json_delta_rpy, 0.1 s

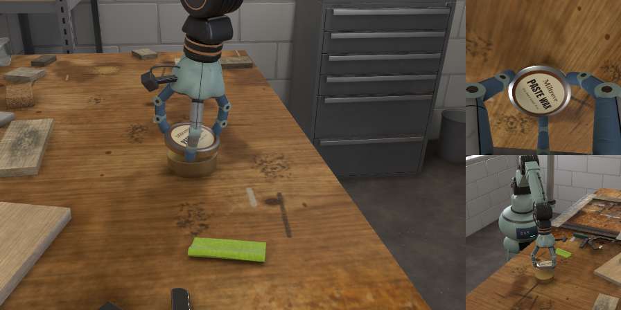R 660 -26 76, 22 0 -98, 68 -72 16, 90, tips 0 -55 147, 40 23 146, -49 28 146. Camera 148 537 401, 54 -73 -43, -80 -60 1

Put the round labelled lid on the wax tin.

{"arm": {"position": {"x": -1.0, "y": -4.7, "z": -2.5}, "rotation": {"roll": 0.2, "pitch": -0.1, "yaw": -0.1}, "grip": 0.53, "index": {"index_x": 0.1, "index_y": 1.2, "index_z": 0.7}}}
